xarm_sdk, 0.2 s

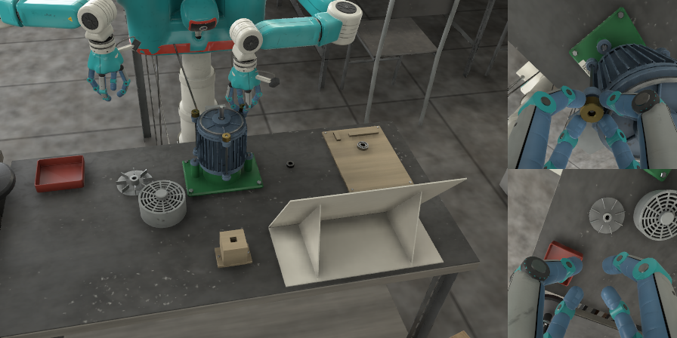R 422 -262 301, 0 -1 -100, 96 -29 0, 30, tips 0 -22 123, 22 0 123, 0 22 123, -22 0 123. L 424 84 222, 0 -1 -100, 99 13 0, 23, tips 0 19 123, 18 0 123, 0 -18 123, -17 0 124. Base. Camera 1606 -150 1118, -71 16 -69, 19 98 4
right.set_servo_cartesian([421.6, -261.6, 301.1, 179.8, 0.3, 73.3])
right.set_gripper_position(205)
right.move_thumb(0.0, -21.9, 122.9)
right.move_index(21.9, 0.0, 123.0)
right.move_middle(0.0, 21.9, 123.1)
right.move_ring(-21.8, 0.0, 122.9)
left.set_servo_cartesian([423.6, 83.7, 221.5, -179.8, 0.4, 97.3])
left.set_gripper_position(155)
left.move_thumb(0.0, 18.5, 122.7)
left.move_index(17.9, 0.0, 122.9)
left.move_middle(0.0, -17.9, 122.9)
left.move_ring(-17.4, 0.0, 123.7)
base.move(0.0, 0.0, 0.0)

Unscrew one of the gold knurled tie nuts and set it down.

right.set_gripper_position(209)
right.move_thumb(0.0, -22.6, 122.6)
right.move_index(22.7, 0.0, 123.3)
right.move_middle(0.0, 22.3, 123.2)
right.move_ring(-22.5, 0.0, 122.9)
left.set_servo_cartesian([424.0, 84.5, 223.1, -180.1, 0.1, 69.3])
left.set_gripper_position(183)
left.move_thumb(0.0, 19.9, 122.8)
left.move_index(20.1, 0.0, 122.4)
left.move_middle(0.0, -20.1, 122.1)
left.move_ring(-19.5, 0.0, 122.9)
